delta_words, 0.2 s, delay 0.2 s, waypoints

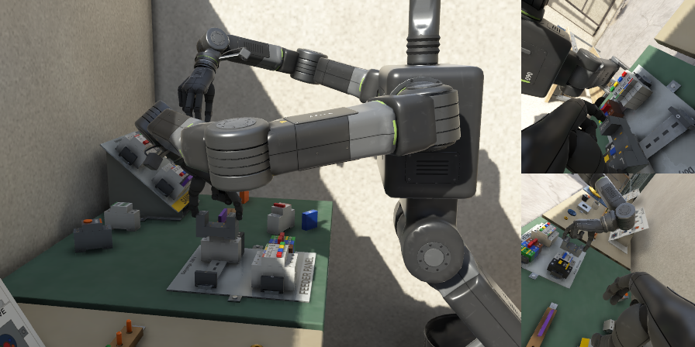R -150 174 1306, 0 100 0, -33 0 -94, 52, tips 15 13 124, 24 80 126, 6 80 125, -10 40 66, -21 39 60. L -88 329 1015, 5 95 30, -99 0 16, 54, tips 15 0 124, 15 -93 125, 6 -45 63, -10 -43 56, -22 -42 51. Base. Camera 458, 0 23 97, 100 -1 0

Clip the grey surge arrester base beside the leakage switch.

R left 1 tipaway 0 open 1t500500500i500500500m500500500r500500499l500500500 L down 6 tipaway 0 close 16t501476500i501523500m500501500r500500500l501501500 B500500500
